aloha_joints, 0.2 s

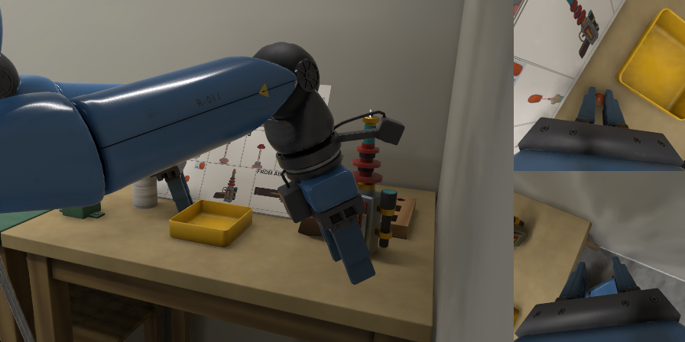R joints -12 -11 112 -13 -81 -148, 445 -187 114, 38 -14 -91, -34 -94 0, 46. L joints 24 -1 87 15 -76 123, 451 322 18, 27 -15 -95, -51 -86 0, 18. Torso joints 841. Base. Camera 90 -549 356, 51 82 -27, 85 -52 2
[0.424, -0.025, 1.520, 0.260, -1.319, 2.145, 0.19, -0.209, -0.191, 1.959, -0.218, -1.410, -2.588, 0.49, 0.841, 0.000, 0.000, 0.000]

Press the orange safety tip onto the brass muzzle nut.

[0.423, -0.031, 1.566, 0.259, -1.357, 2.152, 0.00, -0.208, -0.191, 1.959, -0.218, -1.410, -2.588, 0.49, 0.841, 0.000, 0.000, 0.000]
